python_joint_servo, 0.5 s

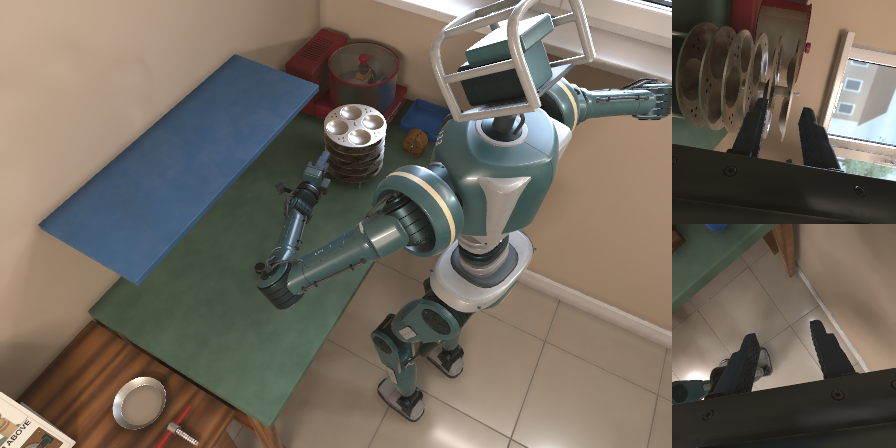R joints 99 125 -136 132 -131 47 29, 227 -441 98, 35 -3 -94, -13 -99 -1, 51. L joints 40 50 -75 99 14 19 -55, 476 63 180, 45 -89 -7, -3 -9 100, 32. Torso joints 469. Base. Camera -276 744 1242, 43 -41 -80, -70 -72 0
right.servo_j([1.728, 2.174, -2.372, 2.297, -2.294, 0.825, 0.506])
right.gripper.move(0.051)
left.servo_j([0.690, 0.871, -1.305, 1.723, 0.236, 0.337, -0.969])
left.gripper.move(0.032)
torso.move(0.469)
base.move(0.000, 0.000, 0.000)

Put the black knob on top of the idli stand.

right.servo_j([1.728, 2.176, -2.373, 2.300, -2.291, 0.825, 0.512])
left.servo_j([0.141, 1.069, -0.756, 2.115, 0.219, -0.407, -1.209])
left.gripper.move(0.048)
torso.move(0.470)
